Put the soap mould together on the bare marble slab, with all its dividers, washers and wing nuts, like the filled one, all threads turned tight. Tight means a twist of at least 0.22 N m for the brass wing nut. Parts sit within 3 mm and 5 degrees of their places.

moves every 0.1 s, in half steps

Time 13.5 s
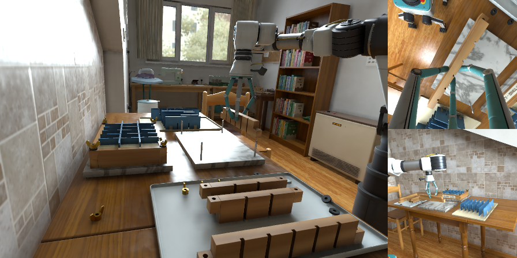C515 R546543454501600501403501475025t500484700i517511699m484511700e582465537

R502516500
R502514500
hold
R504504499
hold
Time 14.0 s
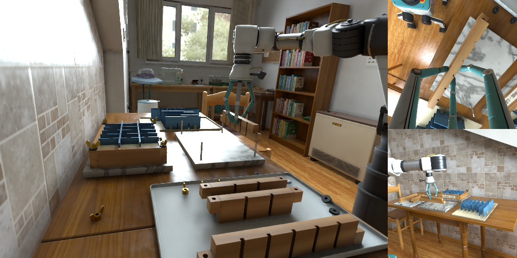C515 R545546454501600501403501475025t500484700i517511699m484511699e582465537

hold
hold
R504518499
R504540497500498500500
R504556497
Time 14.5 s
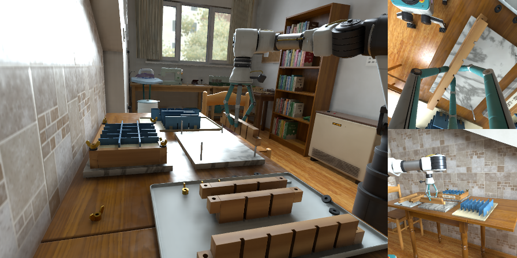C515 R546550453501600501403502474025t500484700i517511699m484511699e582466536

R504556497
R504546499500500498500
R506538499
R504526499
R504518499
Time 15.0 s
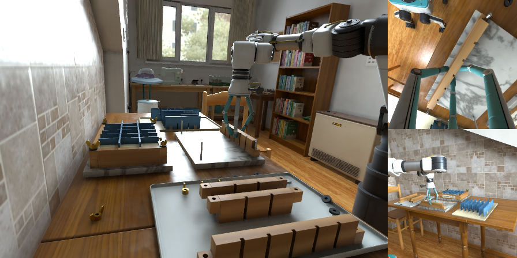C515 R546558453503600500403503474025t500484700i517512699m484511699e580467535

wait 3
Rt500501500i500499500m500499500
R504498499t500499500i500500501m500500501
Ri501500500m499500500
Rt500499500i502500500m498500500
R502498500t500498500
R500494498t500497500i503501500m497501500
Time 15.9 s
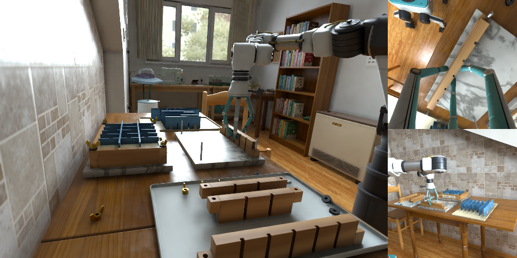C515 R546559453503600500403503474030t500481700i518513699m482513700e580467535

R500482498t500491500i508502500m493502500
R500464498i509502500m492502500
R500442500t500495500i505501500m496500500
R502428500i499499500m500499500
R502440500
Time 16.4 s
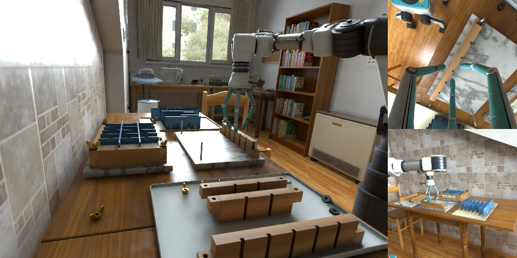C515 R545551453502600500403502474043t500473700i525515699m476514700e581466536

hold
hold
hold
hold
R503484475500492500500
R501472447500484500500
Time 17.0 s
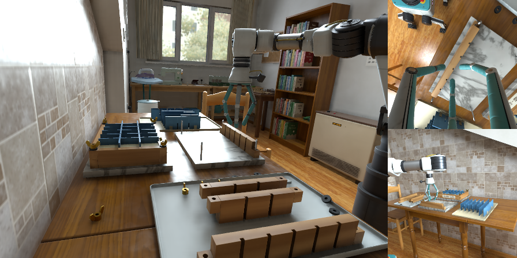C515 R546548453502600500404503473042t500473700i524514699m476514700e581466536

R502472403500472500500
R501482369500464500500e408552405
R502492344500454500500
R501496332498448502500
R503496330498442502500
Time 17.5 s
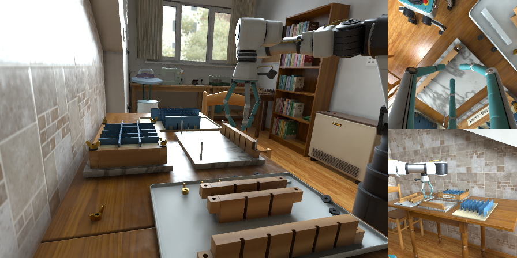C515 R545545428503600501414503450042t500473700i524514699m476514700e563476516

R505498329498438500500
R504496327498434500500
R504498327498432500500e447528335
R502498328498432502500
R502496328498432502500
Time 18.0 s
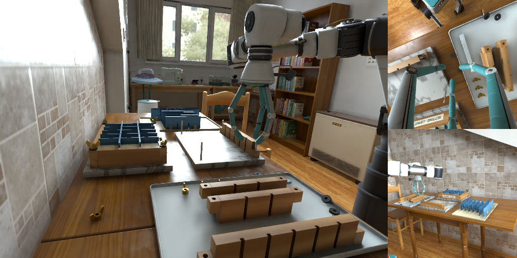C515 R544545393502600501445502417042t500473700i524514699m476514700e549484482

R503498330498432502500
R503498330496432503500
R503496330496434503500
R505496329496436503500
R503496330496440503500e527484337
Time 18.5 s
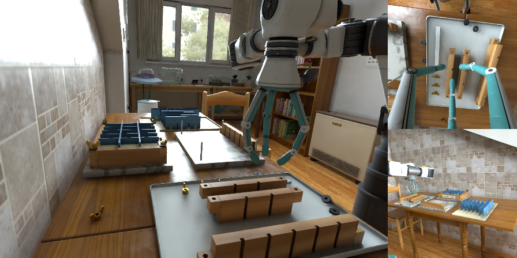C515 R544545358501600501489501401042t500473700i524514699m476514700e547485448

R503500330496444503500e537480339
R502508336496450503500e549480345
R503522350496456503500
R501540389496470503500
R502554432
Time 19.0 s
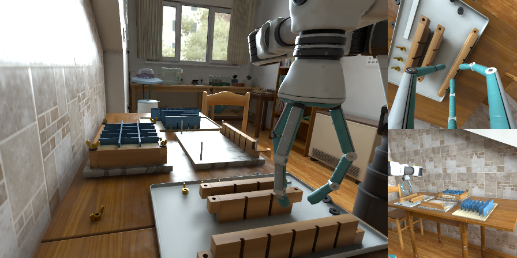C515 R544547328501600501521501402042t500473700i524514699m476514700e557482416

R500546471498494502500
hold
hold
hold
hold
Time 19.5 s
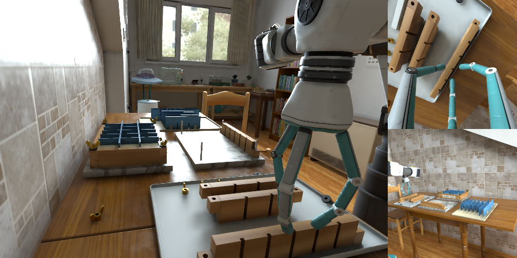C515 R543554322500600500526500403042t500473700i524514699m476514700e559485413

hold
R503508504t500499500i501500500
R503518504
R503532504
R502540502
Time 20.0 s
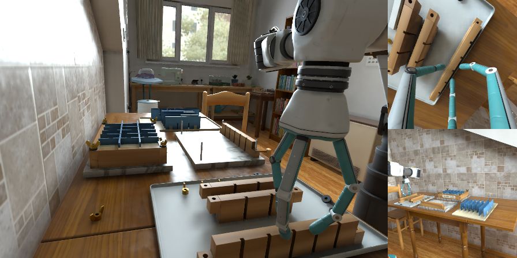C515 R543557323500600500526500403043t500472700i524514699m476514700e559486414

R502540502
R502534500
R504522499
hold
hold
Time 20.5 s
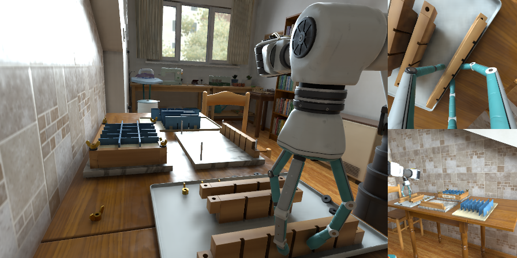C515 R543563323500600500526500403043t500472700i524514699m476514700e560490413

R502498502
hold
hold
Rt500513500i493496500m507496500
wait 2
Rt500506499i497498500
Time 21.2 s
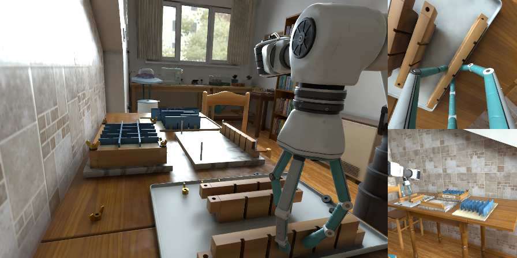C515 R543563323500600500526500403028t500482700i519512700m482512700e560490414

Rt500508498i496497500m503496499
R502498500t500511496i495495499m504495498
Rt500513496i494493499m504493498
Rt500514495i494492498m505492497
Rt500514495i494490497m505490497
Rt500515495i495488496m505488497
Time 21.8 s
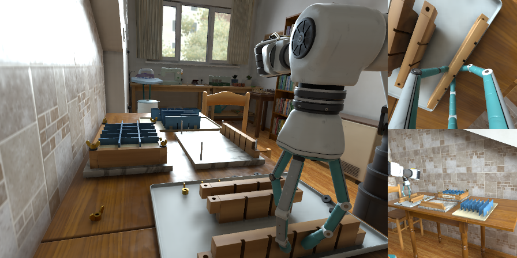C515 R543563323500600500526500403026t500484699i517512700m483512699e560490414

hold
hold
R502464500
R502428502
R501380506498496502500e483440506
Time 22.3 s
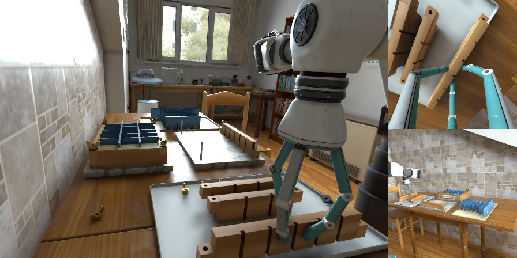C515 R543557323500600500526500403025t500484700i517511699m482511699e559488414

R498356521500490500500
R481374563500478500500
R464414612500464500500
R450458650500452500500
R444482669502444500500e448498658
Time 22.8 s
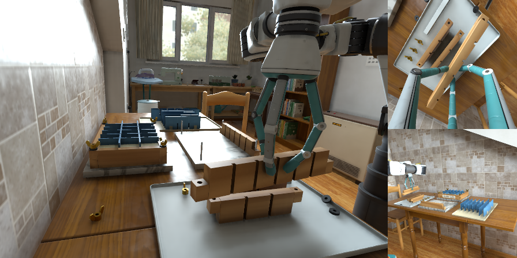C515 R537538340499600499545500411025t500484700i517511699m482511699e551479428

R442492672502436500500e460498660
R444494671502432500500e472496659
R444496671502428500500e484498659
R445496673502426500500e495494659
R445498673502426500500e504492655
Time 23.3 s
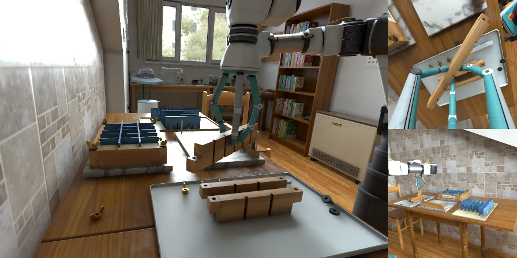C515 R525538376499600499582500443025t500484700i517511699m482511699e546478462

R442496672502424500500e516490652
R444496671502426500500e525488646
R442496672502426502500e531484639
R442496672502430502500
R442496672502432502500
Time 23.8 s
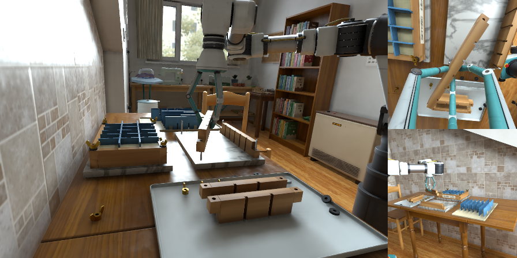C515 R513538411499600499600501490025t500484700i517511699m482511699e551476492

R444494669502438500500
R448496662502444500500
R457506636502456500500
R467514603500468502500
R480512561500482502500
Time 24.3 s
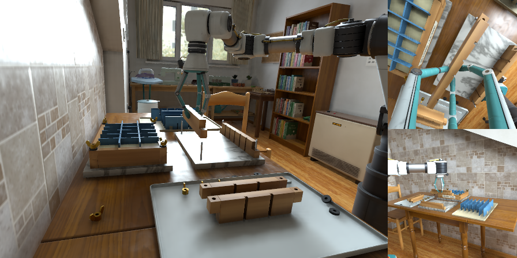C515 R504540440500600499597500523025t500484700i517511699m482511699e560474512

R492506530
hold
hold
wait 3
R504496497
hold
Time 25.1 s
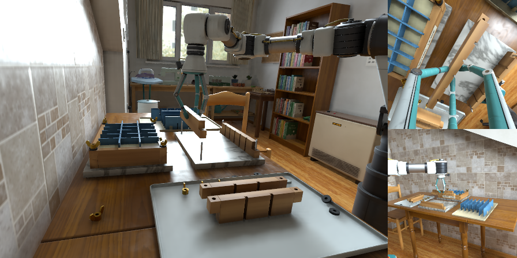C515 R503541442499600500597501525025t500484700i517511699m482511699e561473514

hold
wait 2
R502502500500498498500
R502508500500496498500
R502512500
R502514500
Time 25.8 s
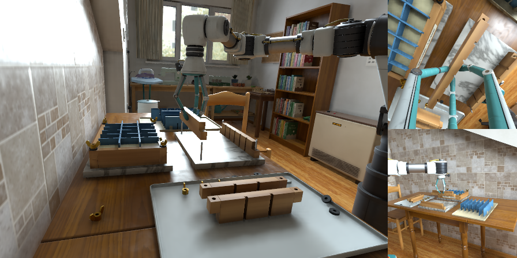C515 R503542442500600499596500527025t500484700i517511699m482511699e561474514

R502514500
R502514502
hold
hold
R504498499
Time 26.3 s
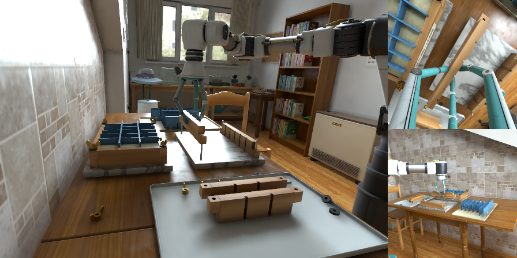C515 R503545442500600500596500527025t500484700i517511699m482511699e561475514

hold
hold
R502518500
R502540500
R502556500
R502556500498502502500
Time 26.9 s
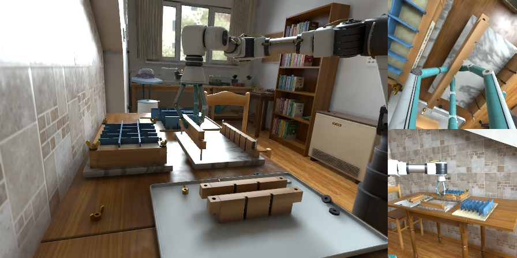C515 R503551442500600500596500527025t500484700i517511699m482511699e561476514

R502546500
R504538499
R502526500e500502498
R502516500
R502506500
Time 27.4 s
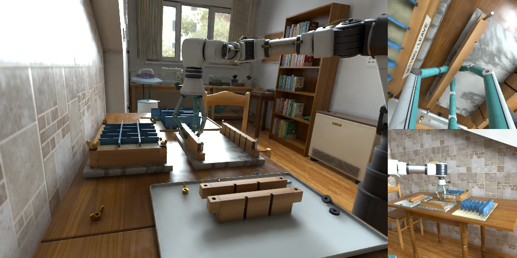C515 R502559442500600499596501526025t500484700i517511699m482511699e561477514

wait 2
Rt500501500i500499500m500499500
R504498499t500501500
Rt500499500i501500500m499500500
Ri501500500m499500500
R504496499t500499500i502500500m498500500
R506494501t500498500i502501500m497501500
R506480501t500493500i506502500m494502500
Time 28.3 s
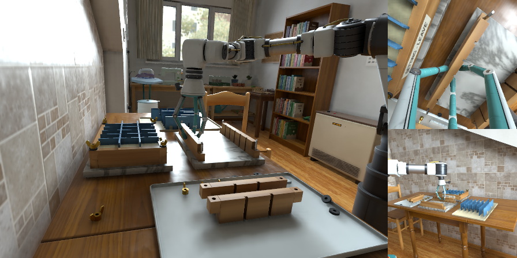C515 R503559442499600499596501526031t500480700i519513700m480512700e561477514

R504464501t500490499i506502500m494503500
R502440500t500494499i503501500m497501500
R502428500m500499500
R502440500t500501500i499499500
Ri500499500m501499500
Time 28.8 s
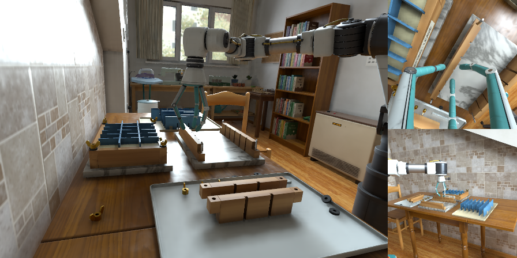C515 R503550442499600499597501526042t500472699i523514700m476514700e562475515

hold
hold
hold
R512482477500508500500
R521470453500518500500
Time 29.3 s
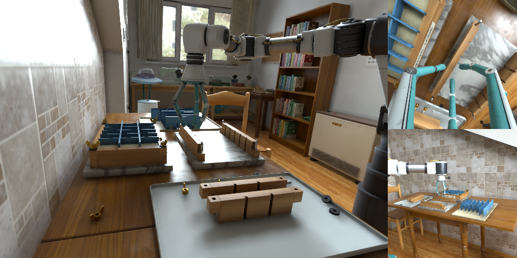C515 R503548441499600499597501525041t500473699i524513700m476513700e562475514

R534470411500534500500
R546480380500550500500e461508431
R555490355500564500500
R560494346500572500500
R563496344500578500500
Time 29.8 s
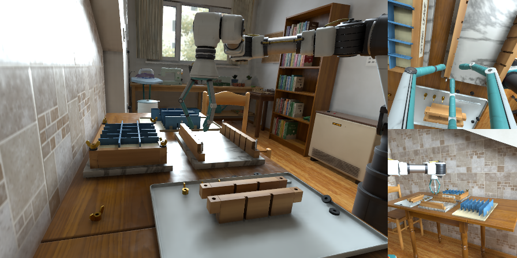C515 R511544418499600499600501492041t500473699i524513700m476513700e554477501

R563498342500584498500
R562498340500588498500
R562498340500588498500e472516367
R563496342500588500500e479512363
R563496342500586500500e487510362
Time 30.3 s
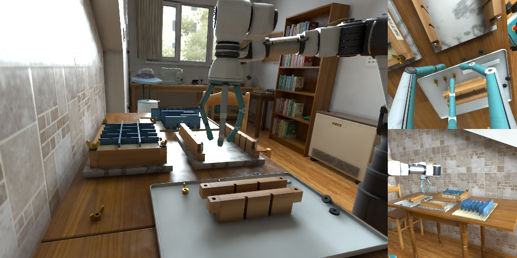C515 R523544386500600500578500437041t500473699i524513700m476513700e547480474

R563498342500582500500e496512358
R561500342500576500500e506514356
R560508348500568500500e515516360
R555522364498558500500e520518373
R542542399498540500500
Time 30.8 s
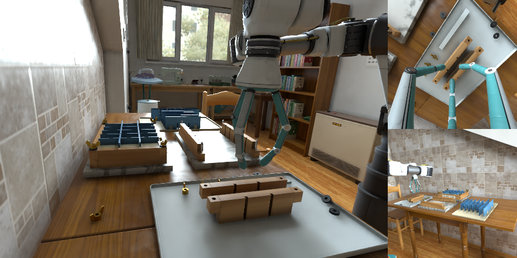C515 R534546354500600501536501407041t500473699i524513700m476513700e547483445

R526554439498524500500
R513544473
R505524493
hold
hold
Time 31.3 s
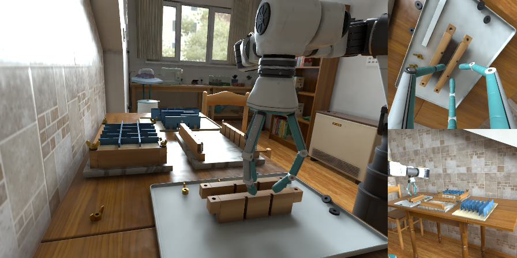C515 R537553347500600500526500403041t500473699i524513700m476513700e549487438

hold
R502498500
hold
hold
R502498502
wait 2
R502508502t500499500i501501500m499501500
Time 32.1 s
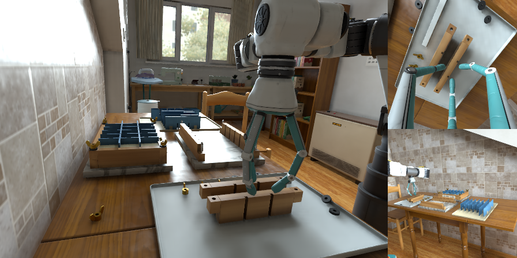C515 R537554347500600500526500403041t500473699i524513700m476513700e549487438

R502520502
R500532502502500502500
R500538502
R502538502
R504536501
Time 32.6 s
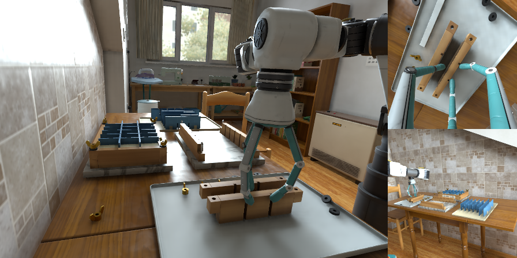C515 R537560347500600501526501403044t500472699i524514700m475514700e550490438

R504524499
hold
R502502500
hold
hold
Rt500513500i493496500m507496500
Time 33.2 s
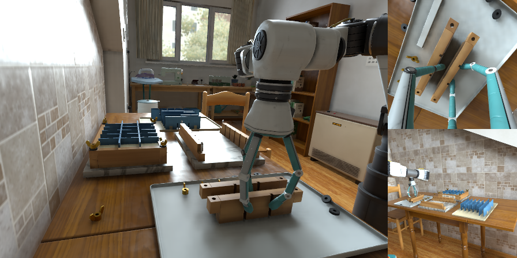C515 R537563347500600501526501403044t500472699i524514700m475514700e551491438

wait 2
Rt500505500i497498500m503498500
Rt500507499i496496499m504496499
Rt500509499i494494499m506494499
Rt500511498i494492498m506493498
Rt500513497i494491497m507491497
Rt500514495i494490496m506490496
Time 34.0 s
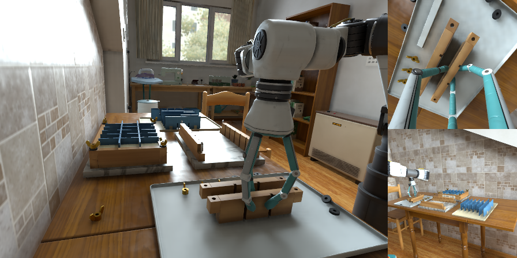C515 R537563347500600501526501403026t500483701i517511700m483511700e551491438

Rt500515494i494489496m506489496
hold
hold
hold
R504464499
